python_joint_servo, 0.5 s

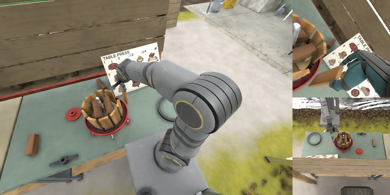R joints -42 -4 -25 124 -12 27 12, 442 114 251, -4 -5 -100, 97 23 -5, 29, tips 13 11 104, 12 67 105, 5 38 53. Torso joints 586. Base. Camera 7 134 747, 54 -20 -82, -34 -94 0
arm.servo_j([-0.741, -0.071, -0.439, 2.157, -0.215, 0.467, 0.206])
arm.gripper.move(0.029)
arm.move_thumb(0.013, 0.011, 0.104)
arm.move_index(0.012, 0.067, 0.105)
arm.move_middle(0.005, 0.038, 0.053)
torso.move(0.586)
base.move(0.000, 0.000, 0.000)

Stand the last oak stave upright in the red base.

arm.servo_j([-0.799, 0.087, -0.407, 2.061, -0.115, 0.428, 0.103])
arm.gripper.move(0.013)
arm.move_thumb(0.013, 0.022, 0.103)
arm.move_index(0.013, 0.055, 0.104)
